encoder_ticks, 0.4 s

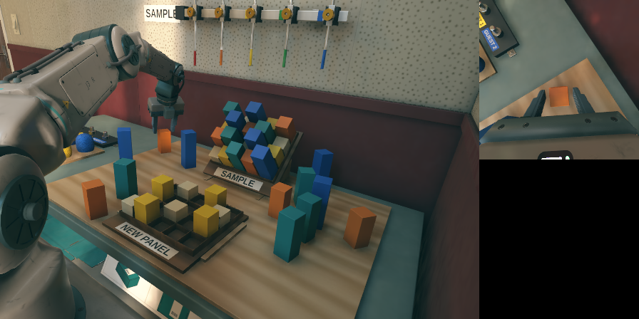R joints -37 68 -19 39 35 57 -46, 710 445 95, 18 35 -92, 90 -44 1, 54. Torso joints 525. Base. Camera 10 -317 408, 79 49 -38, 55 -83 7
1628,2827,1836,2492,2441,2696,1528,54,525,0,0,2048

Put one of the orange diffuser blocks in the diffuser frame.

1628,2834,1840,2496,2441,2684,1524,54,525,0,0,2048
